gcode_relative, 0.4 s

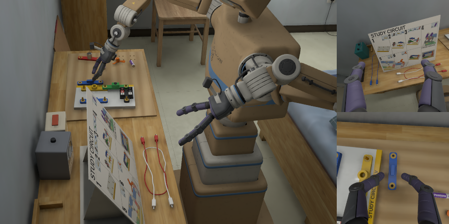R 568 -271 55, 50 1 -87, 2 -100 0, 38, tips 0 -28 146, 0 27 147. L 324 444 327, 81 -4 -58, -14 -98 -12, 126, tips 0 75 146, 0 -74 147. Base. Camera 528 1270 1016, -15 -78 -60, -99 15 5

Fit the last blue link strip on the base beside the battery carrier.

T1 G91 G1 X0.2 Y1.5 Z-0.6 A0.0 B0.0 C0.0 S38.0
